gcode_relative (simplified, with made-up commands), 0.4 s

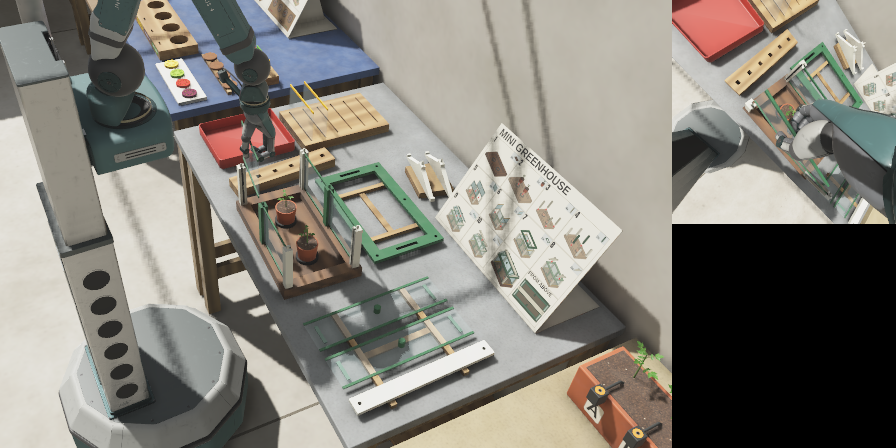R 278 -140 242, -58 -6 -81, 81 6 -58, 0, tips 25 61 114, 22 67 93, 5 67 100. Base. Camera -181 -1346 1233, 38 63 -68, 88 -47 5

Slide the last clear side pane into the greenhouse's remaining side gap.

G91 G1 X-0.3 Y-5.2 Z-6.9 A-0.5 B-0.6 C4.7 S0.0
